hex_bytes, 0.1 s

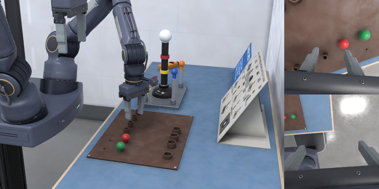R -175 254 987, 0 100 0, -24 0 -97, 110. L -24 605 1323, 0 100 0, -69 0 -72, 52. Base. Camera 1482, 0 37 93, 100 -1 0

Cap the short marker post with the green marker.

80080080080080080000084E90786C800800800868800800800
